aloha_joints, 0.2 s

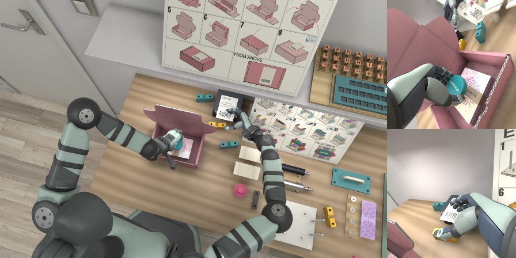R joints 82 42 71 67 0 -30 -28, 636 -136 902, -13 86 -49, 99 14 0, 68, tips 13 -1 104, 18 80 106, 3 80 105, -11 80 102. L joints 117 7 50 118 49 30 3, 463 26 870, 3 -1 -100, -98 20 -3, 47, tips 13 -14 105, 17 -75 107, 3 -73 105, -10 -72 102. Torso joints 712. Base. Camera 173 -190 1980, 32 15 -94, 38 -92 -1
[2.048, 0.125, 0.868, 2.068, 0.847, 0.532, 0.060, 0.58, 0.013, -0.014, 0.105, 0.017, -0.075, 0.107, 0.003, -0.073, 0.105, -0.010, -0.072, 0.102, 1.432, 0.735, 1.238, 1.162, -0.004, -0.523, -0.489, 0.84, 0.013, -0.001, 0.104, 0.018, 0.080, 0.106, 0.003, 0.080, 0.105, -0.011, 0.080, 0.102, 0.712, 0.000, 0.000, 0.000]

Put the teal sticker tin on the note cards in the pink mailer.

[1.960, 0.116, 0.829, 2.010, 0.801, 0.591, 0.005, 0.40, 0.013, -0.029, 0.102, 0.018, -0.073, 0.108, 0.004, -0.060, 0.103, -0.010, -0.072, 0.102, 1.433, 0.734, 1.238, 1.160, -0.002, -0.524, -0.488, 0.84, 0.013, -0.001, 0.105, 0.018, 0.080, 0.106, 0.003, 0.080, 0.105, -0.011, 0.080, 0.102, 0.711, 0.000, 0.000, 0.000]
